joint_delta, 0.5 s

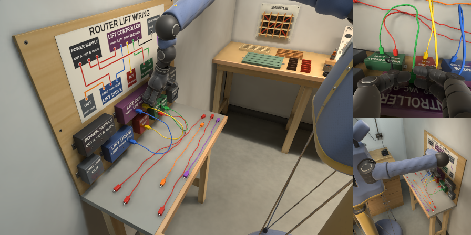R joints 100 27 -117 106 -66 -16 78, 806 -105 217, 32 -5 -94, 3 100 -5, 6, tips 0 -15 159, 15 11 160, -15 16 162. Torso joints 868. Base. Camera 335 681 768, 33 -74 -58, -91 -40 0

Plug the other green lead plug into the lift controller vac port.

R499497499497497500503523t500488499i500513500m500509498 B500500500
